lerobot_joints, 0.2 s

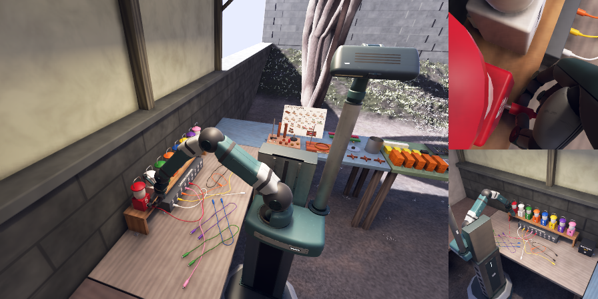R joints 88 49 91 24 106, 114 -624 903, 60 -35 -72, -77 1 -64, 0, tips 15 36 105, 22 56 108, 7 45 63. Torso joints 688. Base. Camera 727 42 1752, -80 -32 -51, -39 92 2
{"j1.pos": 87.7, "j2.pos": 48.8, "j3.pos": 90.7, "j4.pos": 24.2, "j5.pos": 105.5, "grip.pos": 0, "thumb_x.pos": 15.4, "thumb_y.pos": 35.6, "thumb_z.pos": 105.3, "index_x.pos": 21.8, "index_y.pos": 56.5, "index_z.pos": 108.1, "middle_x.pos": 6.5, "middle_y.pos": 45.2, "middle_z.pos": 63.2, "t1.pos": 688.3, "forward.pos": 0.0, "left.pos": 0.0, "turn_left.pos": 0.0}

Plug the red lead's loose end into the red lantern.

{"j1.pos": 87.4, "j2.pos": 49.8, "j3.pos": 88.2, "j4.pos": 25.5, "j5.pos": 105.6, "grip.pos": 0, "thumb_x.pos": 22.2, "thumb_y.pos": 61.7, "thumb_z.pos": 86.7, "index_x.pos": 24.6, "index_y.pos": 32.0, "index_z.pos": 87.5, "middle_x.pos": 6.6, "middle_y.pos": 44.6, "middle_z.pos": 63.1, "t1.pos": 688.4, "forward.pos": 0.1, "left.pos": 0.0, "turn_left.pos": 0.0}
